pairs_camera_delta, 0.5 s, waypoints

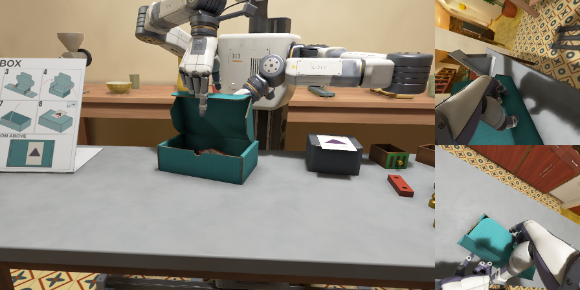R -17 -112 696, 13 76 64, -30 64 -70, 72, tips 15 -12 123, 15 106 124, 6 44 73, -10 40 66, -22 39 59. L 19 -19 801, -19 97 -18, 93 12 -34, 34, tips 15 -13 124, 15 -81 125, 6 -43 74, -10 -40 66, -21 -39 59. Base. Camera 287, 1 -95 -31

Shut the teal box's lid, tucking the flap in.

R: position x=+0 y=+5 z=+1 rotation rx=+0.6 ry=+0.1 rz=-0.2 grip=-1 thumb thumb_x=+0 thumb_y=+0 thumb_z=+0 index index_x=+0 index_y=+0 index_z=+0 middle middle_x=+1 middle_y=-1 middle_z=+1 ring ring_x=+0 ring_y=+0 ring_z=+0 little little_x=+0 little_y=+0 little_z=+0 | L: position x=+0 y=+0 z=-1 rotation rx=+0.0 ry=-0.2 rz=+0.0 grip=-1 thumb thumb_x=+0 thumb_y=+0 thumb_z=+0 index index_x=-1 index_y=+0 index_z=+0 middle middle_x=+0 middle_y=+0 middle_z=+0 ring ring_x=-1 ring_y=+0 ring_z=+0 little little_x=+0 little_y=+0 little_z=+0 | base forward=+0 left=+0 turn_left=+0.0
